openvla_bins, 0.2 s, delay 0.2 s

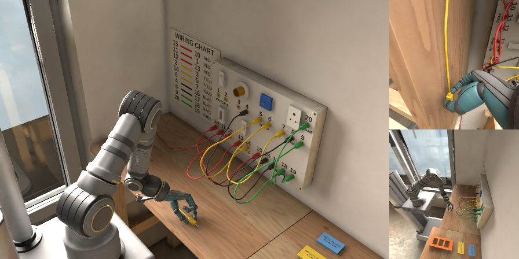R -13 280 1324, 45 89 -7, 78 -36 52, 10, tips 12 23 104, 12 55 105, 5 37 62. Base. Camera 993, 0 -82 -57

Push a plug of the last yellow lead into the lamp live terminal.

128 128 128 128 128 128 0 127 129 128 128 125 128 128 128 128 128 128 128
